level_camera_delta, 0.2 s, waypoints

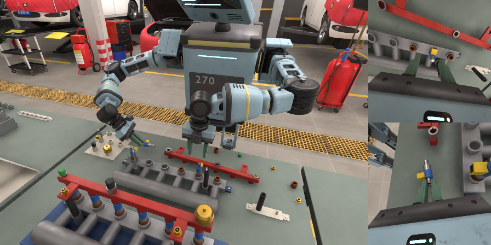R -214 590 741, 65 76 -7, -11 0 -99, 10. L 51 489 555, -1 100 1, 95 1 -31, 46. Base. Camera 1486, 0 54 84, 100 0 0

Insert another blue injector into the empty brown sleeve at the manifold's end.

R482463505504500534490 L500500500 B500500500
